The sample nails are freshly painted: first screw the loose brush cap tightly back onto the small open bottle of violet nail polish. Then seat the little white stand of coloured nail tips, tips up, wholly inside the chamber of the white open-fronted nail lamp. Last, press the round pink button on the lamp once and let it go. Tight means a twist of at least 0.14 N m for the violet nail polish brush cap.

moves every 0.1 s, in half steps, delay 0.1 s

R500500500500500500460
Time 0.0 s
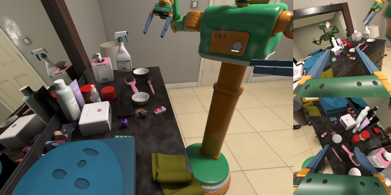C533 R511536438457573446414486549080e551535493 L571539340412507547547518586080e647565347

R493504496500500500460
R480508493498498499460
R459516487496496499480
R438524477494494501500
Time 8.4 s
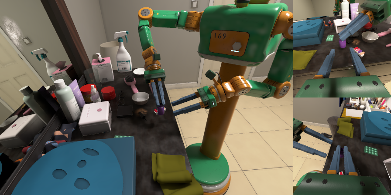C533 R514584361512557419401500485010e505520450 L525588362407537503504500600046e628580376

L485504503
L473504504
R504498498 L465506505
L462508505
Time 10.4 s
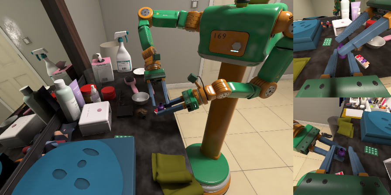C533 R514584361512557419401500485040e505519450 L511591364407537504504500600026e615579376

R502482520
R501474527502504494500
R497468532504508485500
R494470526510518472500e514514543 L503500500
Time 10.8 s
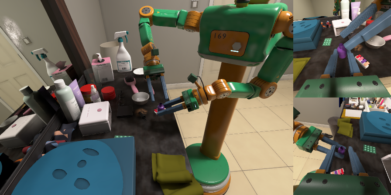C533 R512579366513558420401506488040e508519459 L511591364407537504504500600026e615579376

R492476516515528460500e510516529
R488482511520534451500e504514514
R488486508522536448500e500508503
R486488507522540448500e498504499
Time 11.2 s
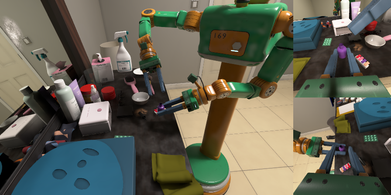C533 R509575369515564425409538515040e509521463 L511591363407537504504500600026e615579376

R488490505521542450500e497504495
R489492507520542451500
R488494508521542453500
R486494507523544454500
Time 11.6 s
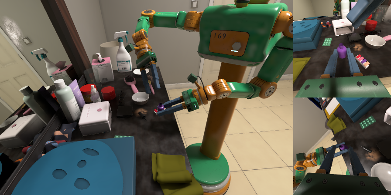C533 R506574371517570430438562547040e509521461 L511591364407537504504500600026e615579376

R488496505523544454500
R488500508523546454500
R488502508524546455500
R488504508525546458500
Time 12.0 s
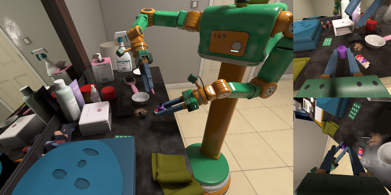C533 R503573373519575437482566573040e508519458 L511591363407537504504500600026e615579376

R489506507525548458500
R486508507526550459500
R486508507525550461500
R486510507525550464500e494502479
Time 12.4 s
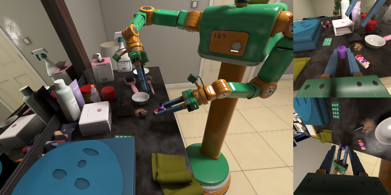C533 R499575374521580443529550582040e507517454 L511591363407537504504500600026e615579376

R488514508525550464500
R488518508527552465500
R485522508527552465500
R482530509525550466500
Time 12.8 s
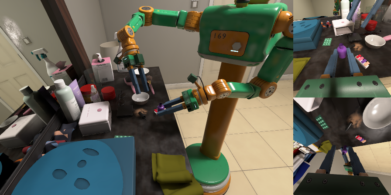C533 R496579376523584451569522569040e505517450 L511591363407537504504500600026e615579376

R480540509523546472500e493518474
R482552509518536481500e494526476
R488558508512524489500e495522478
R495546503507512495500
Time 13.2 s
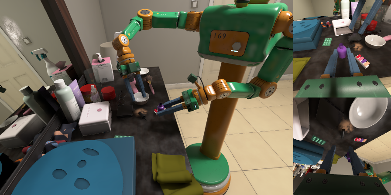C533 R492589377524586456587501550040e504521444 L511591363407537504504500600026e615579376

R500532503
R502516501
hold
hold
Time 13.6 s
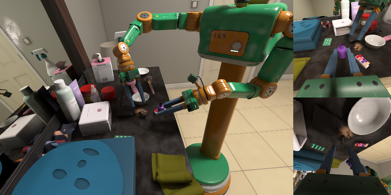C533 R491594378524587457588500548040e504523443 L511591363407537504504500600026e615579376

R504506498
R505516497
R508528494
R509536492500498500500
R508536494
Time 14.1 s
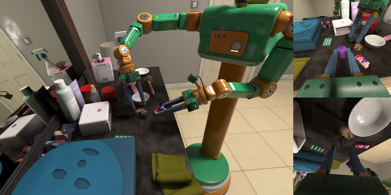C533 R492599376524587457587500548040e504526440 L511591363407537504504500600026e615579376

R507532495
R507526495
R507520495499500502500
R504512498
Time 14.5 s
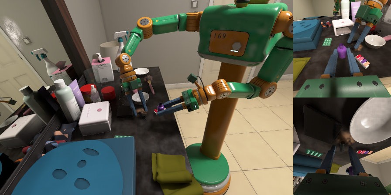C533 R493605375525587457587499549040e504529438 L511591363407537504504500600026e615579376

R503508500
R503504500
R503500500500500500460
hold
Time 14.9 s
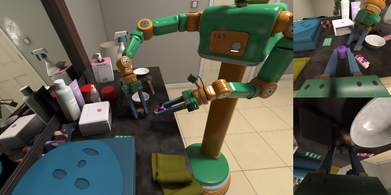C533 R493607375525586456587500549037e504530438 L511591364407537504504500600026e615579376

hold
hold
hold
R504488501
R504474501
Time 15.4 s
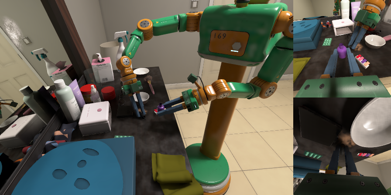C533 R493607375525586456587500549016e504529438 L511591363407537504504500600026e615579376

R506458499499496502500
R507444498496492505500
R508440496490482512500
R512442495482470519500
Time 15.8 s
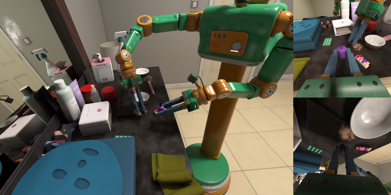C533 R493597374524586456585504552016e504524442 L511591363407537504504500600026e615579376

R516446493475458524500
R518452491473452529500
R518456491472452531500
R518458491472452534500
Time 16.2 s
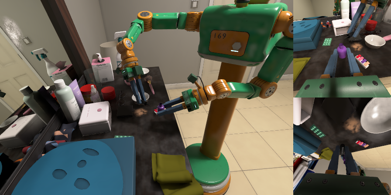C533 R496586373522582448562529573016e505522449 L511591363407537504504500600026e615579376

R518460491471454535500
R519460490472454537500
R519464490472454537500
R518466491472456539500
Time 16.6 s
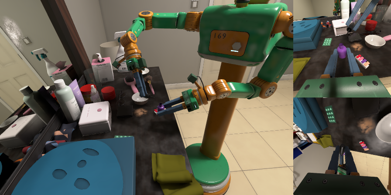C533 R499578371521577439523556579016e506522454 L511591363407537504504500600026e615579376

R518470491472458539500
R518470491473458542500
R518472491474458544500
R518474491474460544500
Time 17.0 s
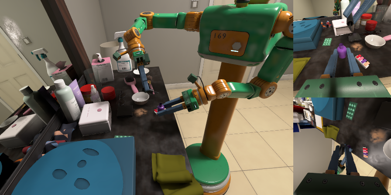C533 R502572369519570431479571567016e507523459 L511591363407537504504500600026e615579376

R518478491474462544500
R518480491473464545500
R518482491474464546500
R518484491475464549500
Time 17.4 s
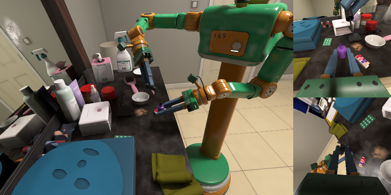C533 R505567367517562424439568542016e509524462 L511591363407537504504500600026e615579376

R518488491476466550500
R518488491476468550500
R518490491476470550500
R520494491475470552500
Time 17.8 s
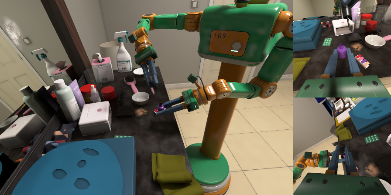C533 R508564365515555418411544512016e510526464 L511591363407537504504500600026e615579376

R523500491478472552500
R525504489480476549500
R523512491485482537500
R519518493490488525500
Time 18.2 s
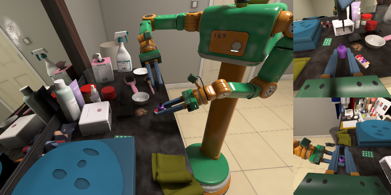C533 R512565363513546412401509489016e510527465 L511591363407537504504500600026e615579376

R512520495494492513500
R507516498
hold
hold
